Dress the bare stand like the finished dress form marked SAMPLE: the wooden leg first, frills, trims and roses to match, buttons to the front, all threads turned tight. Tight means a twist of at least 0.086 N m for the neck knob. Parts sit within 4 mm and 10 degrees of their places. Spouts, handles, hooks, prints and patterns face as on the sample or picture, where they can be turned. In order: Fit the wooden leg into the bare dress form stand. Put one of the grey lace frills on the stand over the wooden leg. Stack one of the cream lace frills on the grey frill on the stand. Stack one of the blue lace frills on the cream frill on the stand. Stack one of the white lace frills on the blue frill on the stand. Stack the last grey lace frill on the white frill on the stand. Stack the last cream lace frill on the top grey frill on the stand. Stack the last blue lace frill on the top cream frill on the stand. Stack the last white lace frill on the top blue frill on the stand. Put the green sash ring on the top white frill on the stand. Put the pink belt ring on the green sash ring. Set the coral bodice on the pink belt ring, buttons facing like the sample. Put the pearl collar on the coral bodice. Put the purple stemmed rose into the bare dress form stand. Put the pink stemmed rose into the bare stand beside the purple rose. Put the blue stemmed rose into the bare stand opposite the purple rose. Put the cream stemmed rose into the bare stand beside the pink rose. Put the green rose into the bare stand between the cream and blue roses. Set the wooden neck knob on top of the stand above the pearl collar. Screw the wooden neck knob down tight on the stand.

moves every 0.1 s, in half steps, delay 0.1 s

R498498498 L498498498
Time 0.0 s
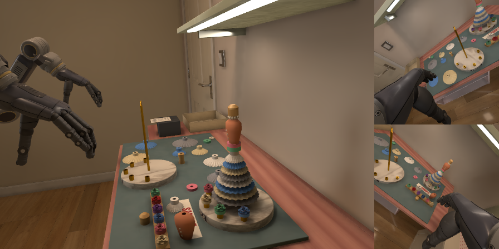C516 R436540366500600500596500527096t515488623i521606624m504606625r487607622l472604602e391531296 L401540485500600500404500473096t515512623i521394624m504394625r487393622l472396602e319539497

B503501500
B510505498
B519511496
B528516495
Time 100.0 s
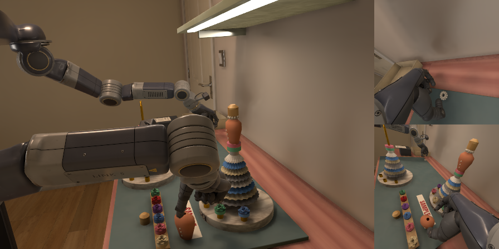C516 R495576373467591524557499582032t515514625i515579626m507544574r490540566l478539559e423533327 L518589539511599489431500428022t516479607i517428608m506457574r490460566l479460559e414536529

R498500500
hold
R496502503500498500500
R493512507
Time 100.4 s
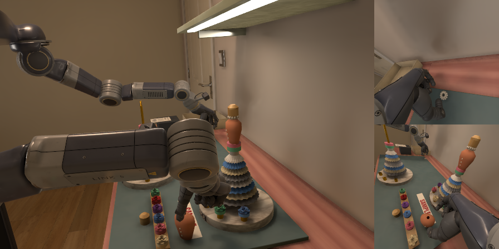C516 R495577373467591523557500582032t515514625i515579626m507544574r490540566l478539559e423533327 L518589539511599489431500428022t516479607i517428608m506457574r490460566l479460559e414536529

R489524510
R487528510
R487526508
R489524508
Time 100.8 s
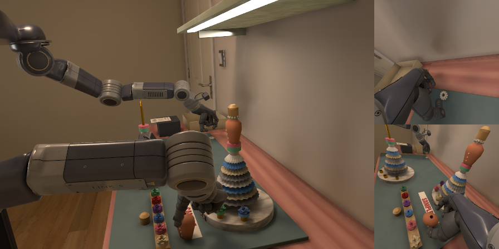C516 R493582375467591523557500582032t515514625i515579626m507544574r490540566l478539559e422536328 L518589539511599489431500428022t516479607i517428608m506457574r490460566l479460559e414536529

R491520505500498500500t500504500i500496500
R492510503t500505500i500495500
R496502503500502500500i500495500
Rt500504500i500495500
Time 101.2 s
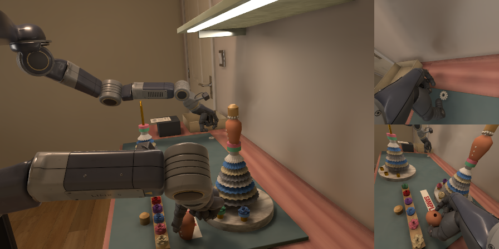C516 R492586376466591523556500583026t515518625i515575626m507544574r490540566l478539559e421538329 L518589539511599489431500428022t516479607i517428608m506457574r490460566l479460559e414536529

Rt500504500i500494500
Rt499504500i499494500
Rt499505500i499494500
Rt500502499i500497499
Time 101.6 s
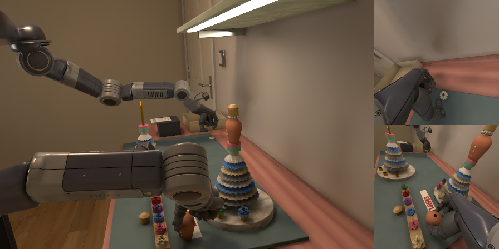C516 R492586376466591524557500582020t515522625i515569626m507544574r490540566l478539559e421538329 L518589539511599489431500428022t516479607i517428608m506457574r490460566l479460559e414536529

R498496500t501506498i501494498m500500499r500500499l501500499
R498484500t501509498i502491498m500500497r500500497l501500497e505488493
R496470501
R493458511500506500500m500500497r500500497l501500497
R489448524500512500500m500500497r500500497
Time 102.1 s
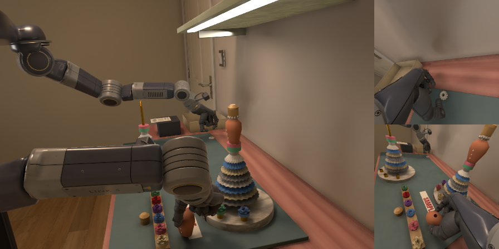C516 R492583376467591523557500582018t515522624i516568626m507544572r490540563l479539557e421536327 L518589539511599489431500428022t516479607i517428608m506457574r490460566l479460559e414536529

R484440541500516500500m500500497l500500498
R478434558500518500500m500500497r500500497l500500498e484492486
R473432566500520498500e488488488
R470432571502520500500m500500497r500501497l500501498e495488491
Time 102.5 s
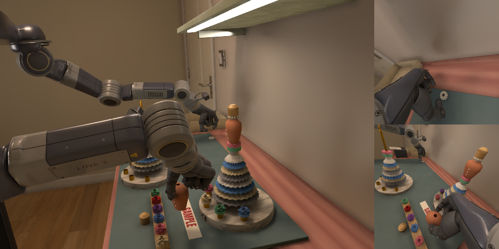C516 R489570385470591527566500575018t515522624i516568626m507544568r490540560l479539554e417535325 L518589539511599489431500428022t516479607i517428608m506457574r490460566l479460559e414536529

R470434573502520500500e505484493
R470434573500520500500m500500497
R468432575500520500500m500501498r499501499l500501499
R468434575502520500500
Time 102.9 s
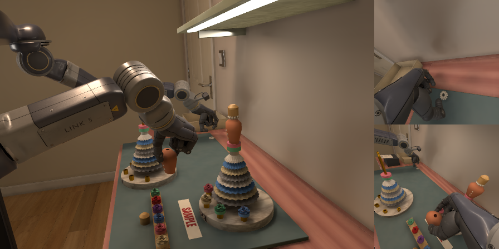C516 R483555401475592531577499564018t515522624i516568626m507544565r491541557l479540552e417531322 L518589539511599489431500428022t516479607i517428608m506457574r490460566l479460559e414536529

R468434573502520502500
R468434573502520502500m500501499r500502499l500501499e552452511
R466434573500520500500
R466434573500520500500
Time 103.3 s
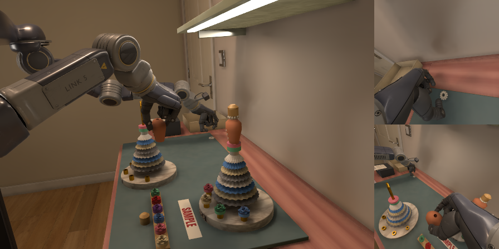C516 R477541418480591535586499552019t515522624i516568626m507545563r490542556l478541551e426523324 L518589539511599489431500428022t516479607i517428608m506457574r490460566l479460559e414536529

R466436573502520502500
R464440574502518502500
R462444576500518502500e571428561
R460450574500518502500
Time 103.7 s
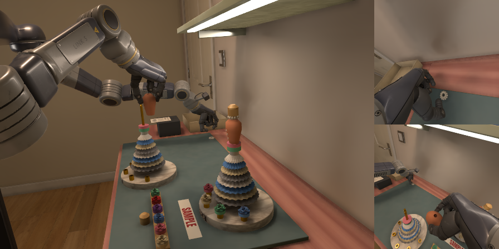C516 R470527434485591538592499539019t515522624i516568626m507546563r490543556l478542551e441511332 L518589539511599489431500428022t516479607i517428608m506457574r490460566l479460559e414536529

R463462568502516500500
R468478559502512500500
R476494542500508502500
R482504527500506502500e515480534
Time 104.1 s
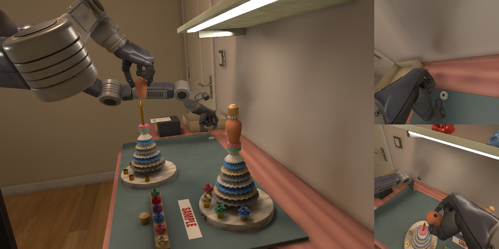C516 R462519450489591539596499528019t515522624i516568626m507546563r490543556l478542551e453498348 L518589539512599489431500428022t516479607i517428608m506457574r490460566l479460559e414535529

R490504512e506490513
R494500501
hold
hold
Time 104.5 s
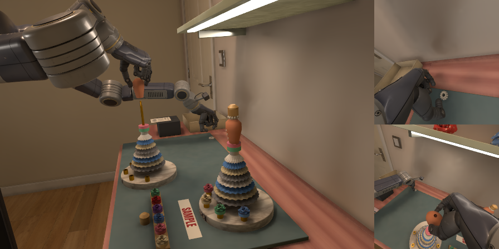C516 R460519453489591540597500525019t515522624i516568626m507546563r490543556l478542551e455495352 L518589539511599489431500428022t516479607i517428608m506457574r490460566l479460559e414536529

hold
hold
R498504498500504500500 L497514496
R498510498500506500500 L499528496
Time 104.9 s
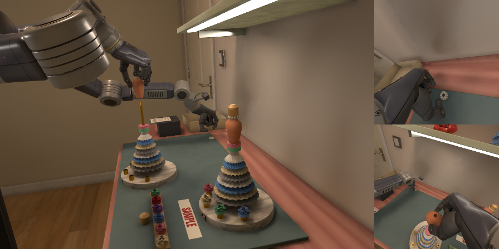C516 R460520453490591540597500525019t515522624i516568626m507546563r490543556l478542551e455495352 L518589539512599489431500428022t516479607i517428608m506457574r490460566l479460559e414536529

R500516500500504500500 L499532496
R500518500500504500500 L499530496
R498520498 L499526496500498500500
R496526499t502508499i500492498 L499520496t501496500i501504500
